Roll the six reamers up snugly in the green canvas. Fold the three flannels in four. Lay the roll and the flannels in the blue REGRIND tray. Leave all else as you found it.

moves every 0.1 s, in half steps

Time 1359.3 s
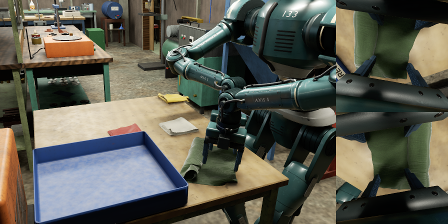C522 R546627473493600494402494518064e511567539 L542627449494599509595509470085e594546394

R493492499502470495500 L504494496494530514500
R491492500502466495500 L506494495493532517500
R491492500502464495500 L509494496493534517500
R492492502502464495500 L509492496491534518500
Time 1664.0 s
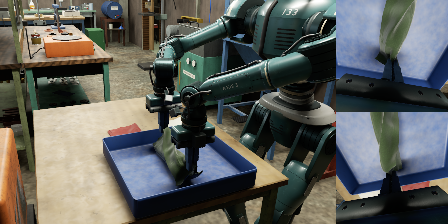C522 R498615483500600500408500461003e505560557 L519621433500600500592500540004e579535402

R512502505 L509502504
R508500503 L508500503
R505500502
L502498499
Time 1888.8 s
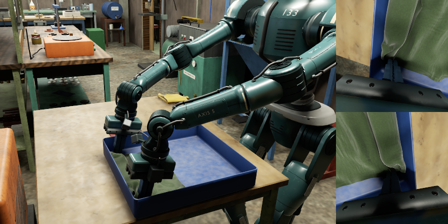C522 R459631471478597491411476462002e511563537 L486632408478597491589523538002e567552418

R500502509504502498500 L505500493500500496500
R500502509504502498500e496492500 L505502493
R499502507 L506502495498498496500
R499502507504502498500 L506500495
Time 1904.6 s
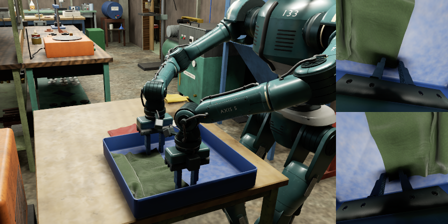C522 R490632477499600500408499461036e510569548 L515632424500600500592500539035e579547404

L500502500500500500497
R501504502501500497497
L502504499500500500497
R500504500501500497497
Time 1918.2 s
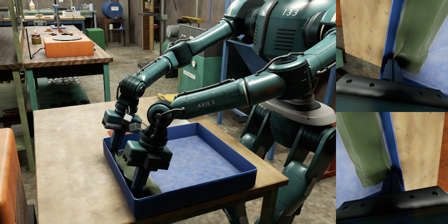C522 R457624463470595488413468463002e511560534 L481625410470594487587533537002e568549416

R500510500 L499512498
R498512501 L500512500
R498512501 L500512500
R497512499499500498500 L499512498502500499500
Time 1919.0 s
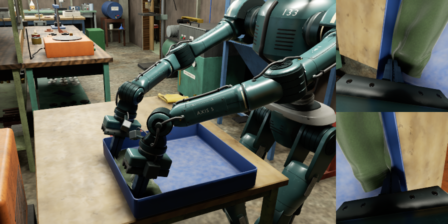C522 R456629463471595488412469463002e513561531 L481630409471595488587532537002e567552419

R499510503 L500508500
hold
L500502500502500499500
L500502500
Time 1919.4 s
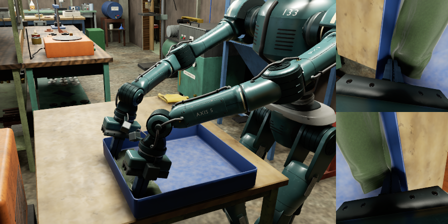C522 R456630464471595488412469463002e513561530 L481631409471595488588531537002e567553419

R500504500
hold
hold
hold
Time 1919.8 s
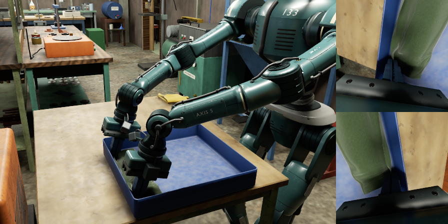C522 R456630463471595488412469463002e514561530 L481631409471595489588531537002e567553420

hold
hold
hold
hold
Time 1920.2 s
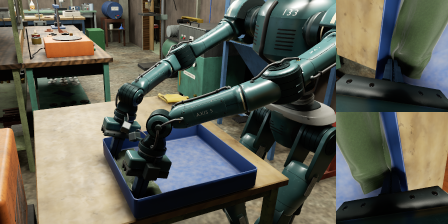C522 R456630463471595488412469463002e514561530 L481631409471595489588531537002e567553420

R500502500502500499510 L499502498500500500510
R500502500502500499508 L499502498500500500508
hold
hold
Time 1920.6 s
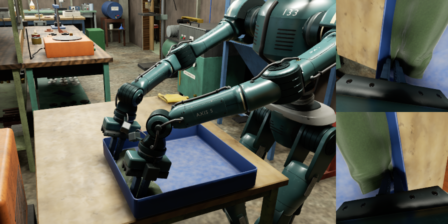C522 R456630464472595488412470463010e514561530 L481631409471595489588531537010e567553420

hold
hold
hold
hold
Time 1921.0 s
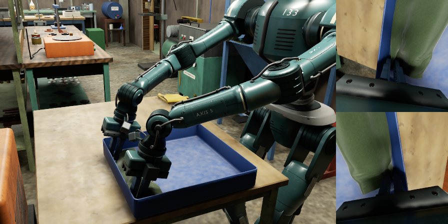C522 R456630464472595488412470463010e514561530 L481631409471595489588531537010e567553420

hold
hold
L501500502
R502500499 L501498502
R503494501 L502494499e499488494
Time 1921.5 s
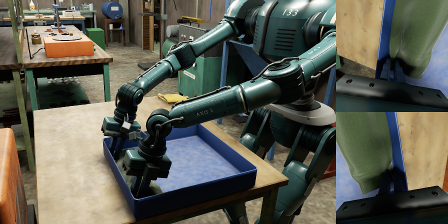C522 R457630463472595488412470463010e514561530 L481631409471595489588531537010e567553419

R504488503 L504488500
R506482504 L505480502497500499500
R506478504 L506478504
R507478501497500499500 L504476504
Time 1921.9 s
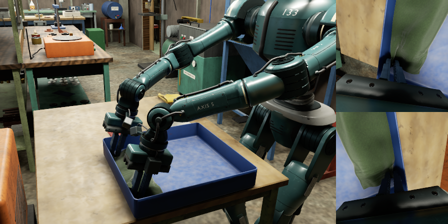C522 R458626464472595488412469463010e512561533 L482626410472595488588531537010e568549416

R507478501 L508478503501498497500
R508478503501500497500 L506478504
R510478502 L505478506501500497500
R509478500501500497500 L507480505
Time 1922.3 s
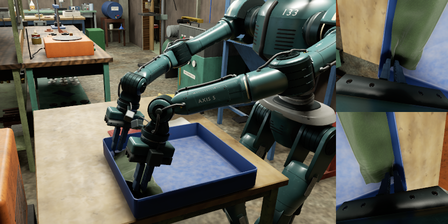C522 R459622464473596488412470463010e510560536 L484622411473596488588529537010e569546414

R509480500501500497500 L508480507501500497500
R507482501501500497500 L507482505
R507486501 L504486504501500497500
R504490500 L504492503
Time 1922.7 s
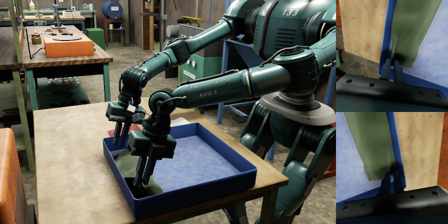C522 R461618464474596488412472463010e509559537 L485618412475596489589527537010e570544412

L501496502502500499500
L500498500
hold
hold
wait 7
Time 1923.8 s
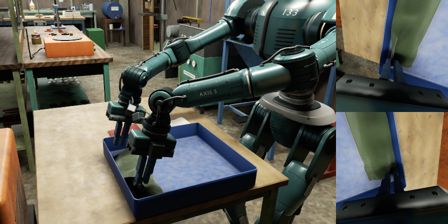C522 R461617464474596489412472463010e509559537 L485618412475596489589527538010e570544412

R500500500502500499540 L500500500500500500540
R500500500502500499540 L500500500500500500540
R500500500500500500540 L502500499500500500540
R500500500500500500540 L500500500500500500540
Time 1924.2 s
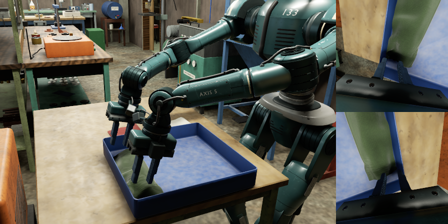C522 R461617464475596489411473462035e509559537 L485618412475596489589527538035e570544412

R500500500500500500540 L500500500500500500540
R500498500500500500540 L500500500500500500540
R500500500500500500533 L500500500500500500533
R500500500 L500500500
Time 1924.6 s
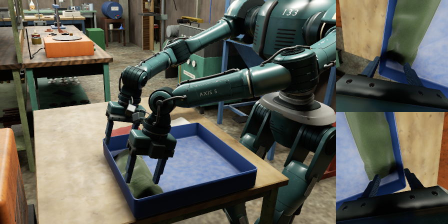C522 R461617465475596489411473463066e509559537 L485618412475596489589527538067e570544412

hold
hold
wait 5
R500498500 L500498500
hold
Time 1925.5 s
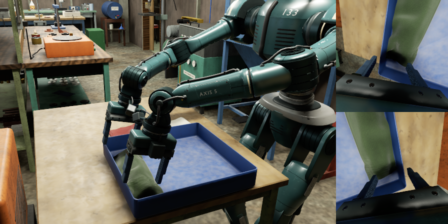C522 R461617464475596489411473462081e509559537 L485618412475596489589527538082e570544412

R500498500 L500498500
R501498502 L502498499
R503496501 L502496499
R502494499 L500494500
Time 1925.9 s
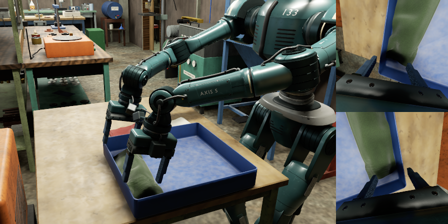C522 R462616465475596489411473462081e509558537 L486617412475596489589527538082e570543411

R502494499501500497500 L501492502
R503494501e496490500 L502492504
R503492501 L502492504
R502492499 L502494504
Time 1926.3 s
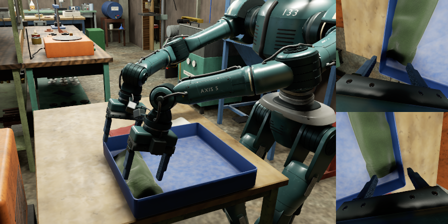C522 R462615465476596490411474462081e508557537 L486616413475596489589527538082e571542411

R504494498 L501494502501500497500
R504496498
R501498502502500499500 L501498502
hold
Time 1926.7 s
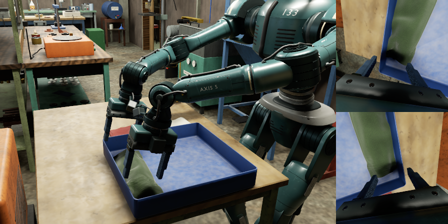C522 R463614465476597490411474462081e508557537 L486615413476597490589526538082e570542411

hold
hold
R504500500499500498500 L503500501
R511500504 L511500504
R524502512502500495500 L526502512502500495500
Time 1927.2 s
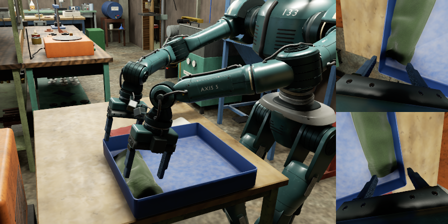C522 R464614465477597490411475462081e508557538 L487615414476597490589526538082e571542410

R540504522504500494500 L542504517503500492500e521488478
R557506529504500491500 L557504525504500491500e528486470
R569506535505500488500 L570504528505500488500e533490468
R574508537506500486500 L576508531506500486500e532494470
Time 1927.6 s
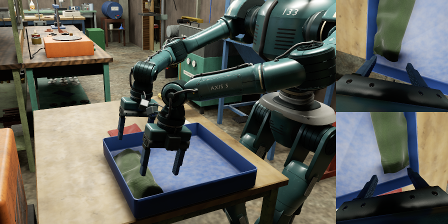C522 R475615471483598493410482462081e507560546 L499616419483598493590519538082e577540404

R572508536506500486500 L574510532506500486500e529496474
R572512536504500487500 L574512532506500486500e529500477
R573514535504500487500 L574514532504500487500e528502479
R575518534504500487500 L576518531505500488500e528500479
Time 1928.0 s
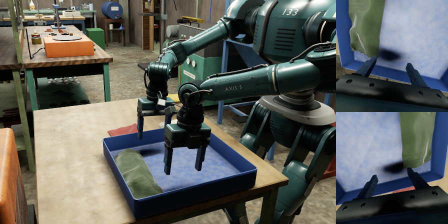C522 R490617478492600496408491461081e507564554 L515618426492600496592508539082e583539399

R573520535504500487500 L575522529505500488500
R572520536505500488500 L573520530505500488500
R573520533505500488500 L573520530504500487500
R573520533505500488500 L573522530505500488500
